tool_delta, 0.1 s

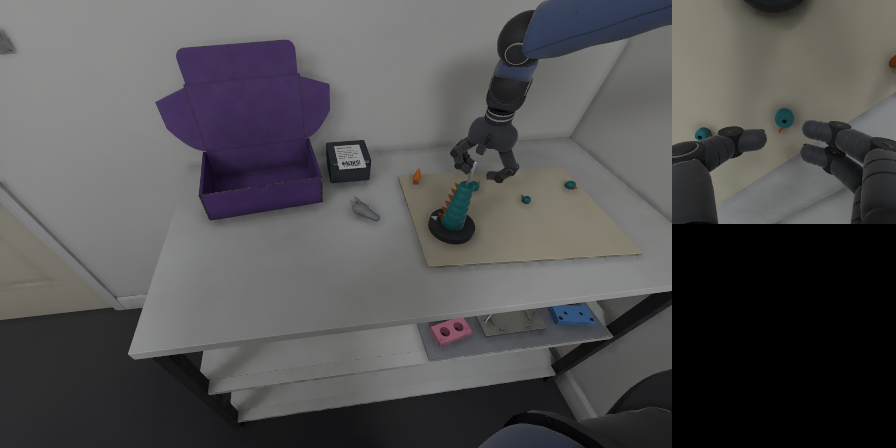R 395 532 693, 12 99 12, -75 1 66, 38, tips 0 -31 159, 15 29 160, -15 30 161. Base. Camera 594, 0 73 69, 100 0 0

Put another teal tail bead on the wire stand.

R501500515501499507499t500500500i500500500m500500500 B500500500
